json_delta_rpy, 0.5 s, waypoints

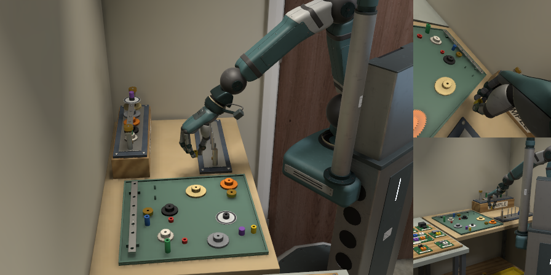R 264 436 888, 0 1 -100, 46 89 1, 5, tips 15 36 125, 24 56 126, 7 56 126. Base. Camera -689 1231 1641, 65 -57 -49, -66 -75 0

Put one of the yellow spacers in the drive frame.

{"arm": {"position": {"x": 100.5, "y": -150.7, "z": 10.8}, "rotation": {"roll": -0.3, "pitch": 0.2, "yaw": -21.8}, "grip": 0.00, "thumb": {"thumb_x": 0.2, "thumb_y": 6.2, "thumb_z": -1.3}, "index": {"index_x": -0.4, "index_y": -2.8, "index_z": -0.8}, "middle": {"middle_x": -0.2, "middle_y": -3.5, "middle_z": -1.6}}}
